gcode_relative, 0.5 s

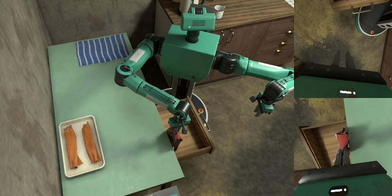R 560 74 913, 0 -1 -100, 61 -80 1, 4. L 358 470 1012, 0 -5 -100, -95 -30 1, 18. Base. Camera 1277 115 2139, -57 -18 -80, -33 94 2

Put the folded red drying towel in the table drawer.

T1 G91 G1 X1.5 Y-1.8 Z-33.1 A0.0 B0.0 C0.0 S5.6
